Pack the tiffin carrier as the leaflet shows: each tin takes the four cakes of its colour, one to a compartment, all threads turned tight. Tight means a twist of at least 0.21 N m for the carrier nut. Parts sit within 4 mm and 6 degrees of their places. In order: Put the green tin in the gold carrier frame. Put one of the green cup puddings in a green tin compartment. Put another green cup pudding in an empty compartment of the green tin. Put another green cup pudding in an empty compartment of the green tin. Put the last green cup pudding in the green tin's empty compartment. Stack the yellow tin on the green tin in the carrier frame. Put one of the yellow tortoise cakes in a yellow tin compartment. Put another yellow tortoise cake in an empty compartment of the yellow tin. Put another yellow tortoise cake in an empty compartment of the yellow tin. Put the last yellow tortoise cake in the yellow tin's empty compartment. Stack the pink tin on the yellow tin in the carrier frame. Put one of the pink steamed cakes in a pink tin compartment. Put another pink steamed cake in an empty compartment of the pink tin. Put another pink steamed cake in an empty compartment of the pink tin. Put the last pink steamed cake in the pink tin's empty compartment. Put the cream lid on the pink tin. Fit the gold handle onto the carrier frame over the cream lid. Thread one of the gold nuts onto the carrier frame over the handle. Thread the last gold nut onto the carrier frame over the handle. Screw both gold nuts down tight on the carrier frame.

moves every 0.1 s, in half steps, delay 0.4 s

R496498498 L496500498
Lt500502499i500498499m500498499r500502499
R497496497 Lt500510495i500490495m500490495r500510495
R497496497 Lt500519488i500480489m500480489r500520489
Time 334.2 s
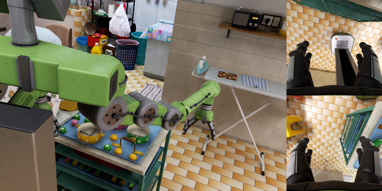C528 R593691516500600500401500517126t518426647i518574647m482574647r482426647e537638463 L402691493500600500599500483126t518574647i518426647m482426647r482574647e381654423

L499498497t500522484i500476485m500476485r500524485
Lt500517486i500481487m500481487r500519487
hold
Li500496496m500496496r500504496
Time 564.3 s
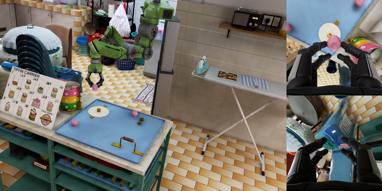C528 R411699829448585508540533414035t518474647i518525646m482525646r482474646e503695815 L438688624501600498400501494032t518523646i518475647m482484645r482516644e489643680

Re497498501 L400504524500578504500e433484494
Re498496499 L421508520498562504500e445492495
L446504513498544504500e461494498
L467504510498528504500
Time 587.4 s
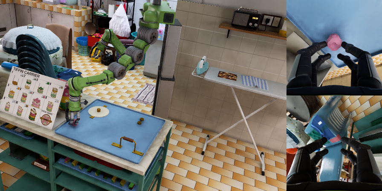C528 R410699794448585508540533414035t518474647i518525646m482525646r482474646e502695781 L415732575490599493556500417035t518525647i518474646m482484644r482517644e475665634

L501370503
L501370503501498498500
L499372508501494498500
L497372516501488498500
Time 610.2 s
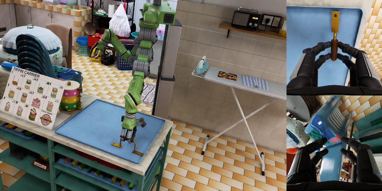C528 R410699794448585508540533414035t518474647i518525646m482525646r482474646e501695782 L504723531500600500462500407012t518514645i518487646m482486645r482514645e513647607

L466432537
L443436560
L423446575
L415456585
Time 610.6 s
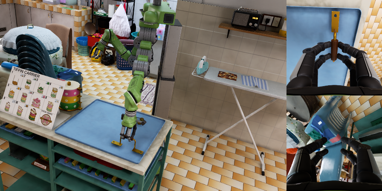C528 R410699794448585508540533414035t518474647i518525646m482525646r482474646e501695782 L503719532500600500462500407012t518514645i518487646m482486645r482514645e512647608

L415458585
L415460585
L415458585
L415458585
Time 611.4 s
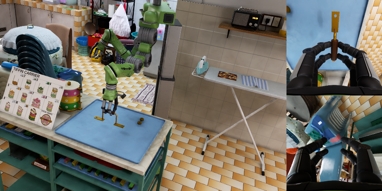C528 R410699794448585509540533414035t518474647i518525646m482525646r482474646e501695781 L471698562500600499462499407012t518514645i518487646m482486645r482514645e502651632

L415458585
L415458585
L415458585502502501500
L415456583
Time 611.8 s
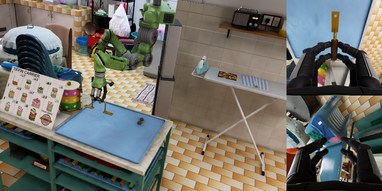C528 R410699794448585508540533414035t518474647i518525646m482525646r482474646e501695781 L452690580500600499462499407012t518514645i518487646m482486645r482514645e496649641

L415456585
L415456585
L416462585
L416466585e452468525
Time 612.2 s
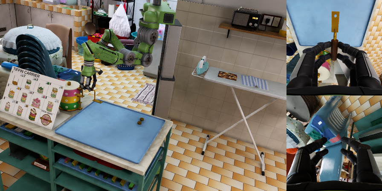C528 R410699794448585508540533414035t518474647i518525646m482525646r482474646e501695781 L434682597500600499462499408012t518514645i518487646m482486645r482514645e488644648

L415472585e447470525
L415480585501500503500e443480525
L418492582
L433500569
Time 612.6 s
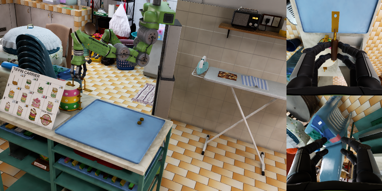C528 R410699794448585508540533414035t518474647i518525646m482525646r482474646e501695781 L415674615500600500461500408012t518514645i518487646m482486645r482514645e478638653

L448504554e463498519
L466506537e476498514
L479508523e483504508
L491506511
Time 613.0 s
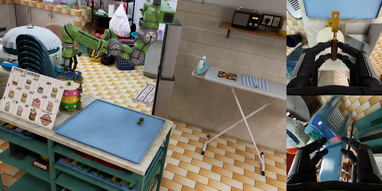C528 R410699795448585508540533414035t518474647i518525646m482525646r482474646e502695781 L397671633500600500461500408012t518514645i518487646m482486645r482514645e467633658

L498500505
L501498503
hold
hold
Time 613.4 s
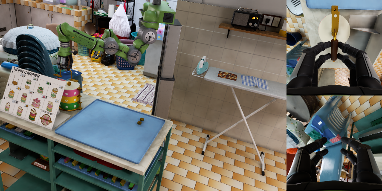C528 R410700795448585508540533414035t518474647i518525646m482525646r482474646e502695781 L389673640500600500462500408012t518514645i518487646m482486645r482514645e461633661

L504498502
hold
hold
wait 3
L504498500
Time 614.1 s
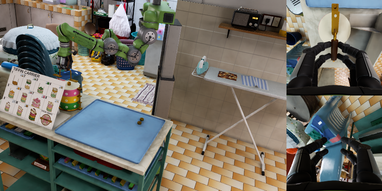C528 R410699795448585508540533414035t518474647i518525646m482525646r482474646e502695781 L389673640499600500462500408012t518514645i518487646m482486645r482514645e460633662

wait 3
L513498495
L526502492500498500500
L533510489500496500500
L534518487
L524524491500498500500
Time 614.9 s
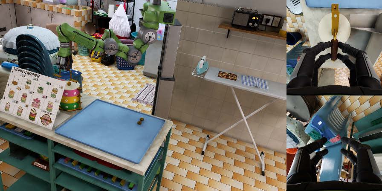C528 R410699795448585508540533414035t518474647i518525646m482525646r482474646e502695781 L389673640499600500462500408012t518514645i518487646m482486645r482514645e460634662

L510530498
L502530501e502514501
L501528503t500489496i500518492m500518493r500482492e502508501
L503514503t500496499i500506498m500506498r500493498e502504501
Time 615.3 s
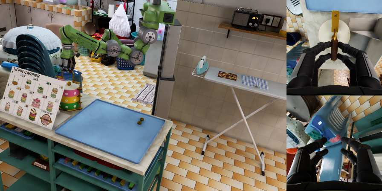C528 R410699795448585508540533414035t518474647i518525646m482525646r482474646e502695781 L395676637499600500463500407012t518514645i518487646m482486645r482514645e465637661

Lt500501500i500499500m500499500r500501500
Lt500501500
Lt500502500i500498500m500499500r500501500
Lt500502500i500498500m500498500r500502500
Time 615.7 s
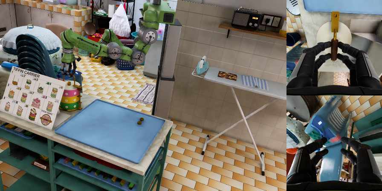C528 R410699795448585508540533414035t518474647i518525646m482525646r482474646e502694781 L395682637499600500464500407012t518514645i518487646m482486645r482514645e467640661

Lt500505500i500494500m500495500r500506500
Lm500495500r500506500
L502498501i500495500m500496500
Lt500502501i500497501
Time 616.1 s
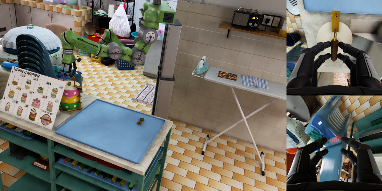C528 R410699795448585508540533414035t518474647i518525646m482525646r482474646e502695781 L396683637499600500464500407017t518517646i518484646m482483646r482516646e467641662

Lm500498501
hold
Lr500501500
hold
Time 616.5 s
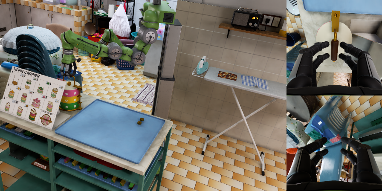C528 R410699795448585508540533414035t518474647i518525646m482525646r482474646e502695781 L396683637499600500464500407028t518522646i518478646m482478646r482522646e467641661

hold
L504484500
L507468494500496500500t500503500i500498500m500498500r500502501
L520452478500482500500i500497500m500497500r500503501
L536444459500466500500
L559460432500446500500r500502500
L575486410501428498500
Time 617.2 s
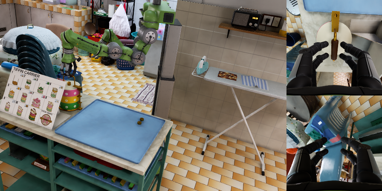C528 R410699795448585508540533414035t518474647i518525646m482525646r482474646e502695781 L396681637499600500464500407030t518523647i518477647m482477647r482523646e467640661

L581512405501420498500e541512466
L583526406501420498500e543520467
L585536411501420498500e543526471
L587540418500418500500e542530475
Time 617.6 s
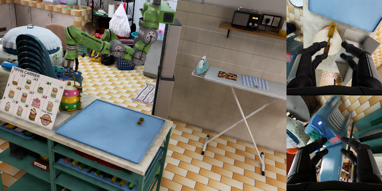C528 R410699795448585508540533414035t518474647i518525646m482525646r482474646e502695781 L405672626499600500494500400035t518526647i518474647m482474647r482526647e471635658

Re496502500 L590544426498416499500e544534480
Re498498499 L594546430499414497500e543542482
L601548440501412498500e545542487
Re497500501 L606550448500410500500e550542496
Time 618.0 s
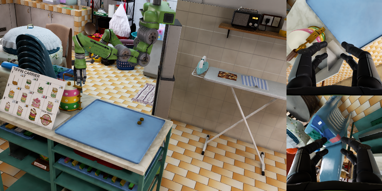C528 R410699794448585508540533414035t518474647i518525646m482525646r482474646e502695781 L422678606499600500551501414035t518526647i518474647m482474647r482526647e480639651

Re497498501 L609550461498406499500e552546506
L611550472499406497500
L614552489501406498500
L616550501501408498500e555544533
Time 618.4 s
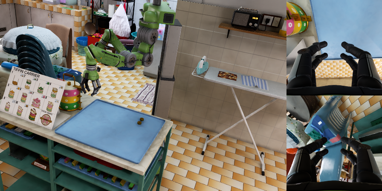C528 R410699794448585508540533414035t518474647i518525646m482525646r482474646e501695781 L443689592499600500593501463035t518526647i518474647m482474647r482526647e490648647

Re500498500 L616548514501410498500e555540544
L617548523501412498500e550542550
L614548533501414498500
L611546540501416498500
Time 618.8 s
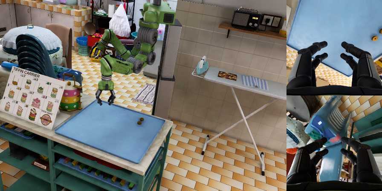C528 R410699794448585508540533414035t518474647i518525646m482525646r482474646e501695781 L467700587500600500595500531035t518526647i518474647m482474647r482526647e502659650

L609544546501418498500
L609544550501422498500
L606542553501424498500
L603540554501428498500
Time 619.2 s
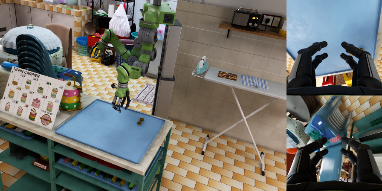C528 R410699795448585508540533414035t518474647i518525646m482525646r482474646e501696781 L491710592500600500557500582035t518526647i518474647m482474647r482526647e514668660

L586536547501440498500
L569528537501452498500e500508539
L550520526501466498500e498500525
L534514517501478498500e498502514
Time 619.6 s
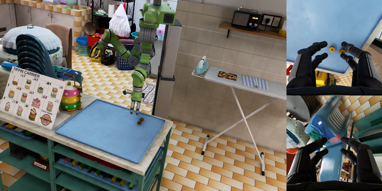C528 R410699795448585508540533414035t518474647i518525646m482525646r482474646e501695781 L514719603500600500502500600035t518526647i518474647m482474647r482526647e520677675

L519508511501488498500e499504506
Re498500499 L511502505501494498500e499504502
hold
L502500501
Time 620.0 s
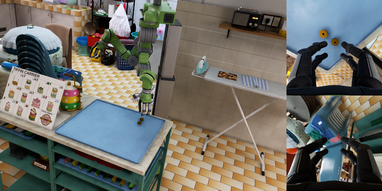C528 R410699795448585508540533414035t518474647i518525646m482525646r482474646e501695781 L527725610500600500470500595035t518526647i518474647m482474647r482526647e520680684

hold
hold
hold
hold
hold
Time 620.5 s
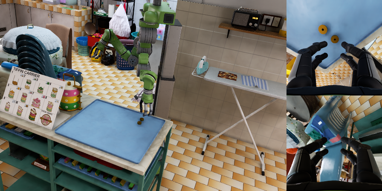C528 R410699795448585508540533414035t518474647i518525646m482525646r482474646e501695781 L529726611501600500466500594035t518526647i518474647m482474647r482526647e520680685

L500500500
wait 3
L502510501
L502522501499498502500
L502536501
L502544501
L502540501
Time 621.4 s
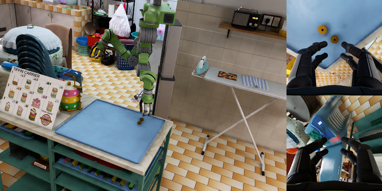C528 R410699795448585508540533414035t518474647i518525646m482525646r482474646e501695781 L528726611501600500466500594035t518526647i518474647m482474647r482526647e520681685

L502528501t500497500i500503500m500504500r500496500
L502516501t500491500i500509500m500509500r500491500
L502508501500500500500t500493500i500506500m500507500r500493500
Lt500495499i500508498m500508498r500493498
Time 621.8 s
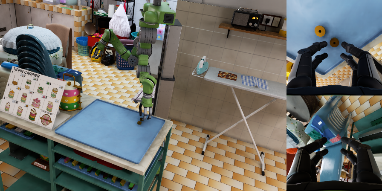C528 R410699795448585508540533414035t518474647i518525646m482525646r482474646e501695781 L528734611500600500465500594036t518526647i518474647m482474647r482526647e520684686

Lt500493497i500512496m500511496r500489496
Lt500490496i500516494m500514495r500486495
Lm500510496
Lt500489496i500516494m500507497r500493497
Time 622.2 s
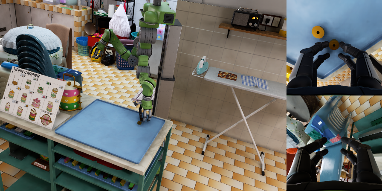C528 R410699795448585508540533414035t518474647i518525646m482525646r482474646e501695781 L528737611500600500465500594024t518519647i518479647m482481647r482519647e520685687

Lm500504499r500497499
Lr500497499
hold
L502498501
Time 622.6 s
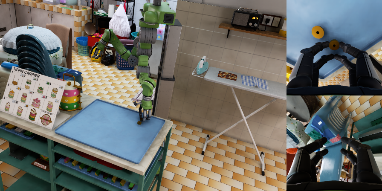C528 R410699795448585508540533414035t518474647i518525646m482525646r482474646e501695781 L528737611500600500465500594021t518518646i518481646m482494643r482507643e520685687

L499486497
L493470495500504500500
L475452482500512500500
L454440466500520500500
L429444449500530500500
L411454439501540503500
L399460438501546503500
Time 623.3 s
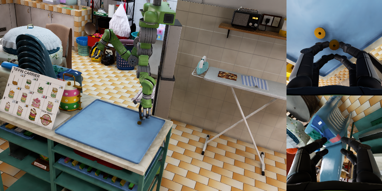C528 R410699795448585508540533414035t518474647i518525646m482525646r482474646e501695781 L527733610500600500467500595021t518518646i518481646m482494643r482507643e520684686

L393460446499548502500
L388458470499552502500e472468448
Re507494499 L385456497499556502500e471462467
Re503500499 L386454520499558502500e472462485
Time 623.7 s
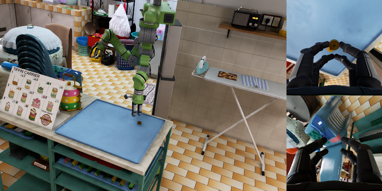C528 R410699795448585508540533414035t518474647i518525646m482525646r482474646e501695781 L511722599500600500491500600021t518518646i518481646m482494643r482507643e520680675

Re499504497 L388454536499560502500e472460494
L389454543501560503500e469462497
Re503496499 L390456546501558503500e466464494
L391456544501558503500
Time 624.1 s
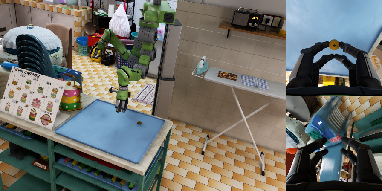C528 R410699794448585509540533414035t518474647i518525646m482525646r482474646e502694781 L486714594501600500530499595021t518518646i518481646m482494643r482507643e514673663

L391456544501560503500
L391454544501558503500
L391452544501558503500
L394448543499556502500
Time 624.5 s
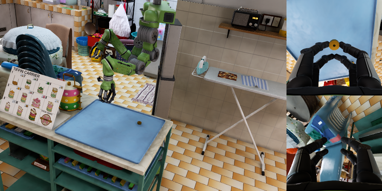C528 R410699795448585508540533414035t518474647i518525646m482525646r482474646e502694781 L462704603501600500568499574021t518518646i518481646m482494643r482507643e507665661

L396438542499556502500
L404426539501552503500
L410416535501548503500
L410418535501548503500
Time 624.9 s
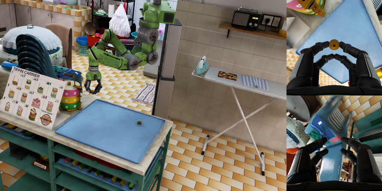C528 R410699794448585508540533414035t518474647i518525646m482525646r482474646e502694781 L438695612501600500592499538021t518518646i518481646m482494643r482507643e496657659

L407428538499550502500
L396454542499554502500
L387478544501560503500
L383494547501562503500
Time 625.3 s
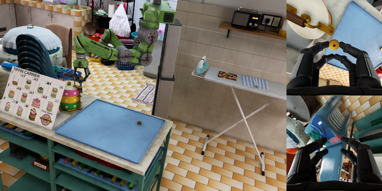C528 R410699795448585508540533414035t518474647i518525646m482525646r482474646e502694781 L417679620501600500600499502021t518518646i518481646m482494643r482507643e482643657

L386500546500562504500
L397514540500556504500
L408528536498548504500
L433546527500536504500
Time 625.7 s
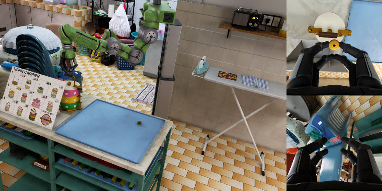C528 R410699795448585508540533414035t518474647i518525646m482525646r482474646e502694781 L394671629502600500592498461021t518518646i518481646m482494643r482507643e464631656

L460560517499522506500
L482558505499512506500
L493542501
L498528499
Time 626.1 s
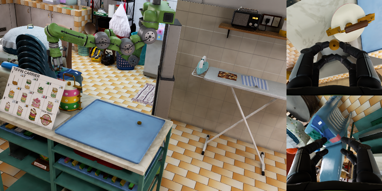C528 R410699795448585508540533414035t518474647i518525646m482525646r482474646e502694781 L372675637503600500570498429021t518518646i518481646m482494643r482507643e446624658

L502514501499500502500
L504504502
L504502502
hold
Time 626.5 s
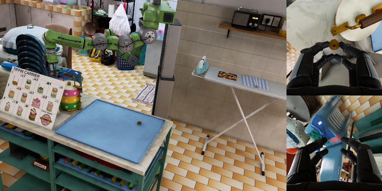C528 R410699795448585508540533414035t518474647i518525646m482525646r482474646e502694781 L368686639501600500564500423021t518518646i518481646m482494643r482507643e443627659

hold
hold
hold
hold
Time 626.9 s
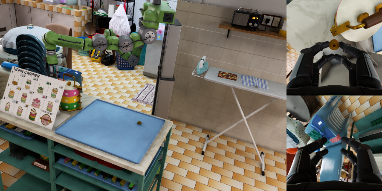C528 R410699795448585508540533414035t518474647i518525646m482525646r482474646e502694781 L368688639500600500564499423021t518518646i518481646m482494643r482507643e443628659

L508496501
hold
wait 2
L507498503
L508500506
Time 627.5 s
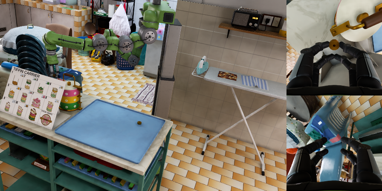C528 R410699795448585508540533414035t518474647i518525646m482525646r482474646e502694781 L368688639500600500564500423021t518518646i518481646m482494643r482507643e443629659

Re497502501 L513504510e507506505
L518504514500502500500
L523506517
L521506516
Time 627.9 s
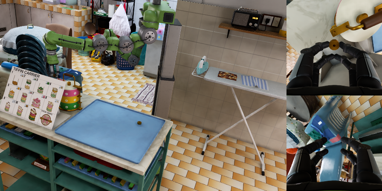C528 R410699795448585508540533414035t518474647i518525646m482525646r482474646e502694781 L369688639500600500564500423021t518518646i518481646m482494643r482507643e443629659

L517508512
L510508507
L505508502
L504506502
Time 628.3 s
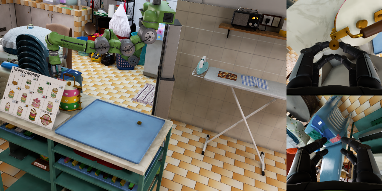C528 R410699795448585508540533414035t518474647i518525646m482525646r482474646e502695781 L372689642500600500564500423021t518518646i518481646m482494643r482507643e446633661

L504504502
L504504502
L504504502
L504502502
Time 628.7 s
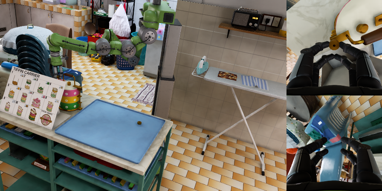C528 R410699795448585508540533414035t518474647i518525646m482525646r482474646e502695781 L373691643500600500564500423021t518518646i518481646m482494643r482507643e448636662

hold
hold
hold
L504506500
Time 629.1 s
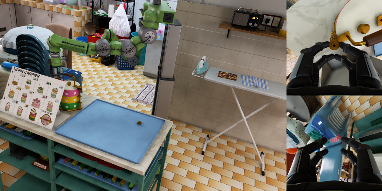C528 R410699795448585508540533414035t518474647i518525646m482525646r482474646e502695781 L373693643500600500564500423021t518518646i518481646m482494643r482507643e448637662

L504512500
L504512502
L501508503500506500500
L499504506500540500500
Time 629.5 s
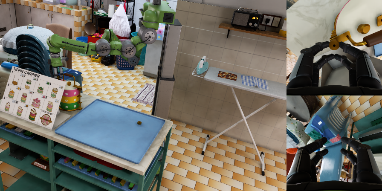C528 R410699795448585508540533414035t518474647i518525646m482525646r482474646e502695781 L373693643500600500564500423021t518518646i518481646m482494643r482507643e448637662

L500498511500576500500
L498498514500592500500
L500500515500596500500
L504498515502596501500e501500507
